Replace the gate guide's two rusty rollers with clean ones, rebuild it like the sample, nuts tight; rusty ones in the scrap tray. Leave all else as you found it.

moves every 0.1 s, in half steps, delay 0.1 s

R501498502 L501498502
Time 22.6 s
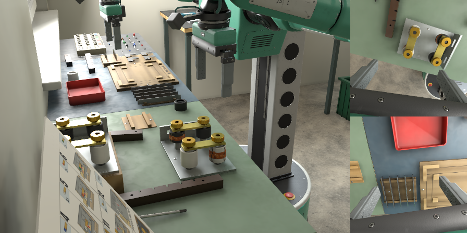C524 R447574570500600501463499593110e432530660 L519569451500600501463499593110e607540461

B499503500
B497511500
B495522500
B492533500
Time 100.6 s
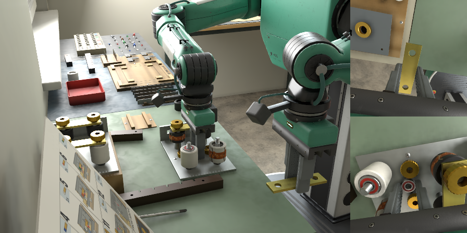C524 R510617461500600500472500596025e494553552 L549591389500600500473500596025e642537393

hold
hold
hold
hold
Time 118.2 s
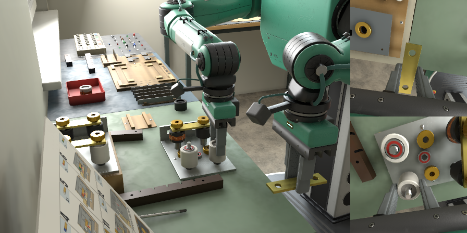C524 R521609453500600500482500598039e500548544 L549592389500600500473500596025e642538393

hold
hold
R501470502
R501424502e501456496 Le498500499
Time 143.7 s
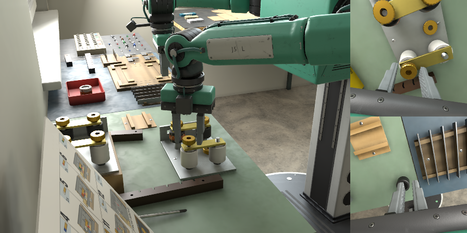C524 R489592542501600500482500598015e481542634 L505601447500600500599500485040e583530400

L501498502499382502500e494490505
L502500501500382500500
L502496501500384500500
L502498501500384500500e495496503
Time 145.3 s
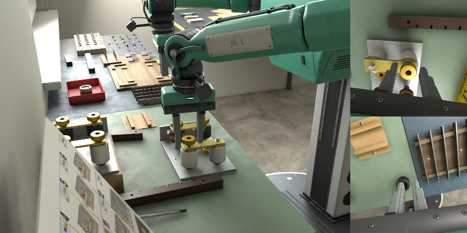C524 R489592542501600500482500598015e481542634 L505601447501600500403501475040e582522402

L502498501
L502498501500500500500
L502498501500508500481
L502498501500550500500
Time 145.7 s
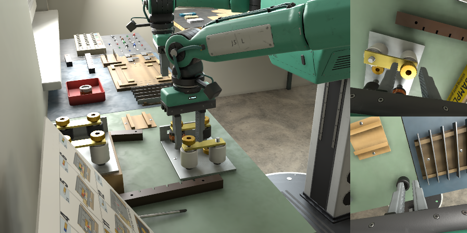C524 R489592542501600500482500598015e481542634 L505601447500600500406500465040e583521402

L502498501500594500500e496508501
L502498501500614500500
L501498502500620500500
L502498501500620500491e496512499
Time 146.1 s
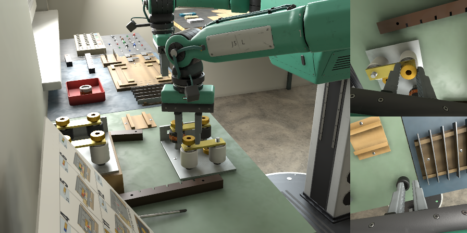C524 R489592542501600500482500598015e481542634 L505601447500600500403500523029e583523402

L502498501500618500500
L502498501498616499500e496508501
L502498501498618499500
L502498501498620499500e496506501
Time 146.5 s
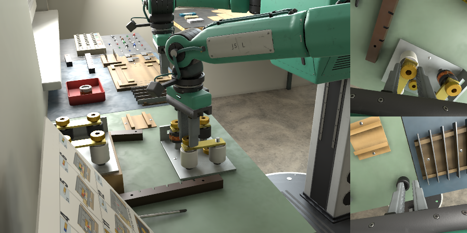C524 R489592542501600500482500598015e481542634 L505601447500600500457500590029e583525401

L502498501498618499500
L502498501498618499500
L502498501498618499500e496506501
L502498501498618499500
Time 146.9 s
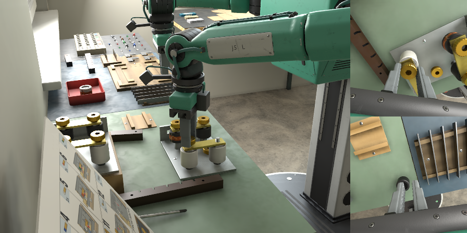C524 R489592542501600500482500598015e481542634 L505601447500600500545500590029e583528400

L502498501498618499500e496506501
L502498501500618500500
L502498501500620500500e496506501
L502498501500618500500
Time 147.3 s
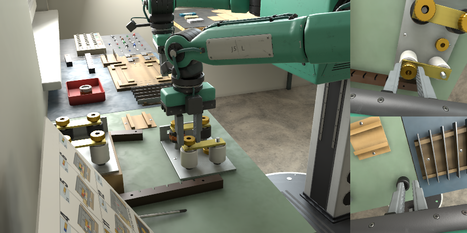C524 R489592542501600500482500598015e481542634 L505601447500600500598500521029e583529400

L502498501500616500500e496506501
L502498501500618500500
L502498501500618500500e496508501
L502498501500618500500
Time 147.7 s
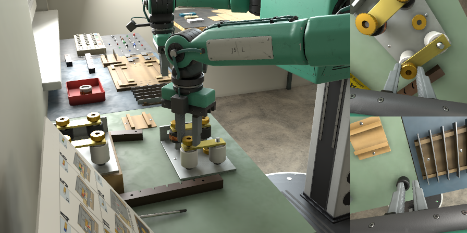C524 R489592542501600500482500598015e481542634 L505601447500600500577500436029e583530400

L502498501500618500500e498502501
L502498501500618500500
L502498501500610500500
L501498502500570500500
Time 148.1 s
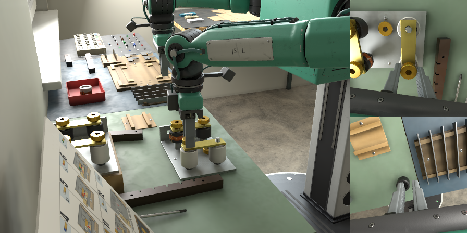C524 R489592542501600500482500598015e481542634 L505601447500600500499500400029e583531400

hold
hold
hold
hold
L502498501500452500511e495494503
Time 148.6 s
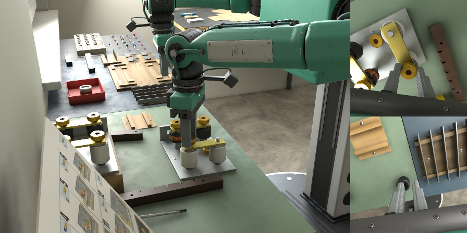C524 R489592542501600500482500598015e481542634 L505601447500600500469500405029e583532400

L502498501500402500500
L501498502499382502500e495496503
L501500502499382502500
L500498500500384500500e494490505
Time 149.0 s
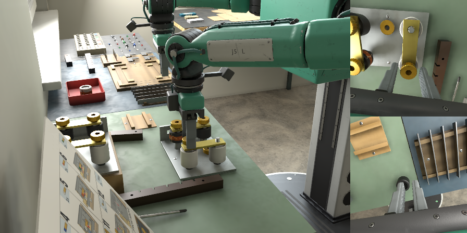C524 R489592542501600500482500598015e481542634 L505601447500600500527500404040e583531400

L500498500500384500500
L502496501500382500500
R502498501 L502498501500382500500e495494503
L502498501500380500500
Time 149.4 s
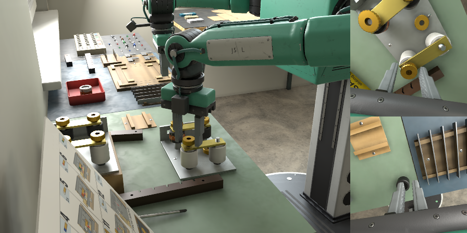C524 R489592542501600500482500598015e481542634 L505601447500600500592500460040e583530400

L501498502500382500500e495494503
L501500502500384500500
L502498501500382500500e497490503
L502498501500382500500
